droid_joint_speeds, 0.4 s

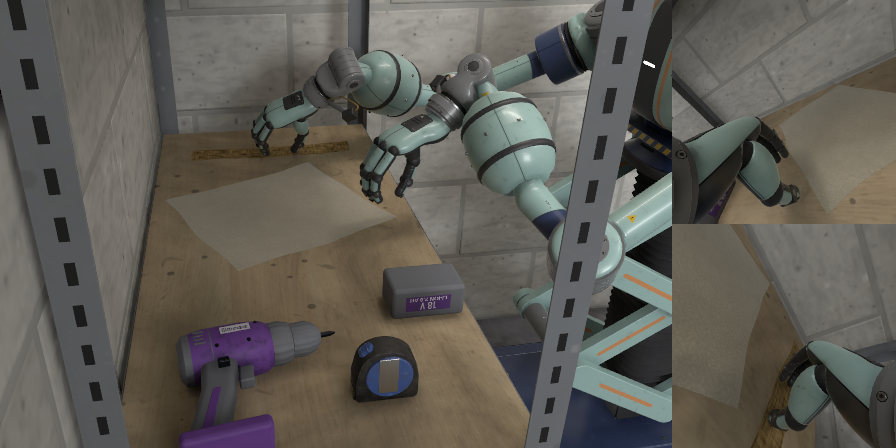R joints 54 27 -38 85 11 -86 14, 701 -286 16, 10 -45 -89, 99 8 7, 42, tips 15 18 124, 21 75 125, 4 75 125, -12 76 122. L joints 55 12 -52 112 6 -116 69, 562 47 68, 22 0 -98, -92 -33 -20, 42, tips 15 -18 124, 21 -75 125, 4 -76 126, -12 -76 122. Torso joints 121. Camera 803 1014 534, -15 -87 -47, -99 16 0

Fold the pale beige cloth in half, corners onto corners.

[0.09, 0.01, 0.06, 0.07, 0.25, -0.11, -0.07, 0.56, 0.000, 0.004, 0.000, 0.000, 0.000, 0.000, 0.000, 0.000, 0.000, 0.000, 0.000, 0.000, 0.00, -0.02, 0.00, -0.03, 0.01, 0.00, 0.00, 0.56, 0.000, 0.000, 0.000, 0.000, 0.000, 0.000, 0.000, 0.000, 0.000, 0.000, 0.000, 0.000, -0.002]
